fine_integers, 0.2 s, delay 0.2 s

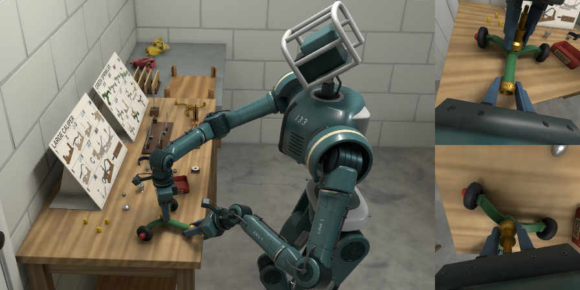R 540 -4 60, -1 0 -100, 11 -99 0, 34. L 456 48 24, 70 -43 -57, -52 -85 0, 31. Base. Camera 540 1347 1111, -11 -86 -51, -99 12 1
53974,-417,5998,-31358,-1715,135,3378,45615,4764,2445,24804,-6997,12986,3086,0,0,0

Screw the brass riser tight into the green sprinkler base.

53971,-411,6005,-29195,11737,68,2476,45540,4784,2454,24807,-6995,12977,2034,4,-6,1
